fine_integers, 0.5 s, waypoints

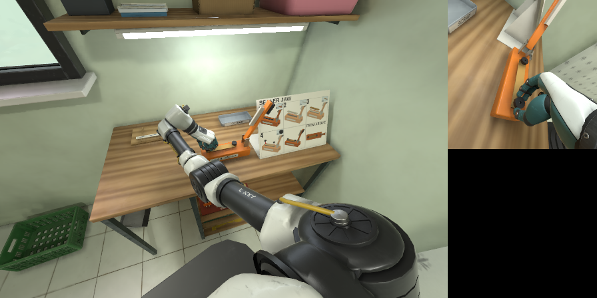R 561 -291 885, 0 0 -100, -51 -86 0, 23, tips 15 27 124, 24 66 125, 6 65 125, -10 41 66, -22 39 59. Base. Head -34 45. Camera 77 -48 1449, 56 -39 -73, -56 -83 2
56128,-29142,88456,-30259,8350,75,2279,1520,2736,12408,2381,6555,12518,585,6474,12505,-1014,4054,6582,-2179,3949,5912,0,0,0,-5947,7870

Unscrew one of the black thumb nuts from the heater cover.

56079,-29118,88415,-31386,-253,51,405,1665,4565,11877,2252,5691,12295,583,5652,12168,-1014,4054,6282,-2079,3949,5712,-9,2,6,-5921,7879
